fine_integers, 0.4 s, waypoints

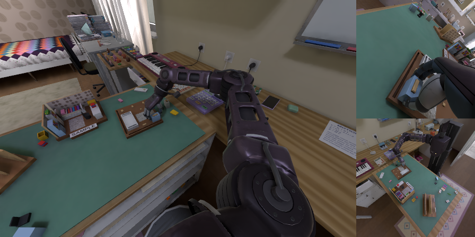R 510 -222 49, 0 0 -100, 10 99 0, 36, tips 12 15 104, 20 64 105, 5 64 105, -9 36 48, -19 35 44. Base. Head -38 46. Camera 116 -58 462, 54 -42 -72, -62 -79 0
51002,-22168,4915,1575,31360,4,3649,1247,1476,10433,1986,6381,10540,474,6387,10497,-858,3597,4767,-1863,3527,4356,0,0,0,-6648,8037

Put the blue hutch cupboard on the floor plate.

50827,-22163,3966,1571,31401,43,2153,1735,5505,8729,1786,4175,9925,406,4292,9696,-859,3599,4674,-1859,3527,4264,0,-4,-2,-6646,8037
